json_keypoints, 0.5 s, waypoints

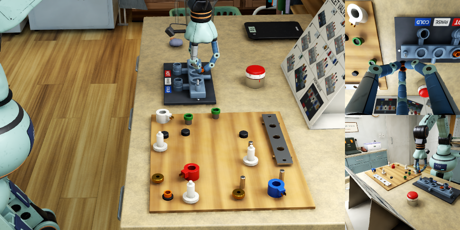R 587 -55 978, 0 -1 -100, 73 68 0, 12, tips 0 -12 146, 12 7 146, -14 7 146. Base. Camera 38 -1484 1697, 26 82 -50, 95 -31 -2
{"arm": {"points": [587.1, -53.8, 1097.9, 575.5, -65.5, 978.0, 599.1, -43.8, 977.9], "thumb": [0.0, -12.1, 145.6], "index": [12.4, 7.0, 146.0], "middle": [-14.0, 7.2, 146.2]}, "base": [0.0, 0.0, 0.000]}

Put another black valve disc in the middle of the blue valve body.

{"arm": {"points": [614.9, 54.7, 1082.3, 607.6, 47.6, 962.3, 622.4, 61.7, 962.4], "thumb": [0.0, -4.0, 141.8], "index": [-0.8, 1.4, 138.6], "middle": [0.0, 1.2, 138.2]}}
